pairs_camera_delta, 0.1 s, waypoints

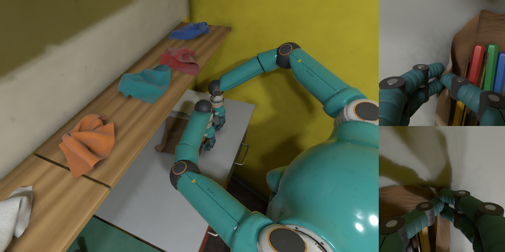R 132 3 1132, 7 71 70, 90 25 -34, 0, tips 0 -6 146, 12 5 147, -12 4 148. L 74 92 1037, 8 68 73, -91 -25 33, 0, tips 0 8 146, 12 -6 147, -12 -5 148. Base. Camera 1659, -7 -70 -71

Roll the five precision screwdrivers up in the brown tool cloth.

R: position x=-3 y=-7 z=-6 rotation rx=+0.3 ry=+0.0 rz=+0.1 thumb thumb_x=+0 thumb_y=+9 thumb_z=-4 index index_x=+0 index_y=-6 index_z=-3 middle middle_x=+0 middle_y=-9 middle_z=-4 | L: position x=-2 y=-4 z=-5 thumb thumb_x=+0 thumb_y=-9 thumb_z=-4 index index_x=+0 index_y=+6 index_z=-3 middle middle_x=+0 middle_y=+8 middle_z=-4 | base forward=+0 left=+0 turn_left=+0.0
